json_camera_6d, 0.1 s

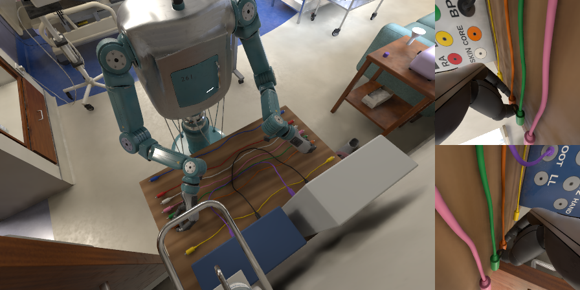R -148 288 730, -68 68 30, 53 72 -44, 9, tips 14 30 124, 15 64 125, 6 43 74. L 402 -6 882, 72 -7 69, -51 -74 45, 9, tips 14 -30 124, 15 -64 126, 7 -43 74. Base. Camera 1582, -3 -50 -86
{"right": {"position": [-0.148, 0.288, 0.730], "rotation": [0.512, 0.142, 0.847, 0.530, 0.724, -0.442], "gripper": 0.009, "thumb": [0.014, 0.030, 0.124], "index": [0.015, 0.064, 0.125], "middle": [0.006, 0.043, 0.074]}, "left": {"position": [0.402, -0.006, 0.882], "rotation": [-0.475, 0.673, 0.567, -0.507, -0.736, 0.449], "gripper": 0.009, "thumb": [0.014, -0.030, 0.124], "index": [0.015, -0.064, 0.126], "middle": [0.007, -0.043, 0.074]}, "base": [0.000, 0.000, 0.000]}

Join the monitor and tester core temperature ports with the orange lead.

{"right": {"position": [-0.148, 0.288, 0.732], "rotation": [0.512, 0.142, 0.847, 0.530, 0.724, -0.442], "gripper": 0.002, "thumb": [0.016, 0.034, 0.124], "index": [0.015, 0.061, 0.125], "middle": [0.006, 0.044, 0.073]}, "left": {"position": [0.402, -0.006, 0.883], "rotation": [-0.475, 0.673, 0.567, -0.506, -0.736, 0.450], "gripper": 0.001, "thumb": [0.015, -0.034, 0.124], "index": [0.015, -0.059, 0.125], "middle": [0.007, -0.043, 0.074]}, "base": [0.000, 0.000, 0.000]}
